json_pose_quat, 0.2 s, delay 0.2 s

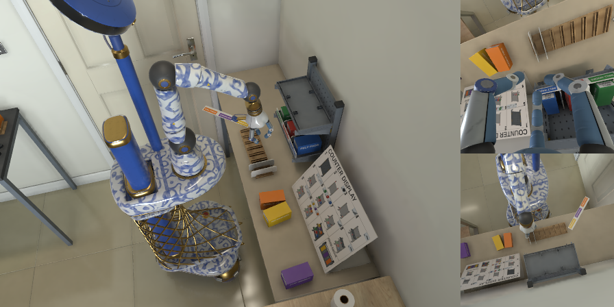R 383 -46 1081, 13 -4 -99, 79 60 8, 35, tips 0 -33 147, 19 11 147, -19 11 147. Base. Camera 56 -964 2217, 12 60 -79, 95 -29 -8
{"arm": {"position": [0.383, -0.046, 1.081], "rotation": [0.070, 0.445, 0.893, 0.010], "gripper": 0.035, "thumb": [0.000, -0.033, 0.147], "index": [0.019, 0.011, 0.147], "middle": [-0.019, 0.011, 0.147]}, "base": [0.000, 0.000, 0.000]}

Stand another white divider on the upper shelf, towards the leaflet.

{"arm": {"position": [0.384, -0.050, 1.019], "rotation": [0.061, 0.304, 0.951, 0.004], "gripper": 0.010, "thumb": [0.000, -0.019, 0.145], "index": [0.011, 0.006, 0.144], "middle": [-0.011, 0.006, 0.145]}}
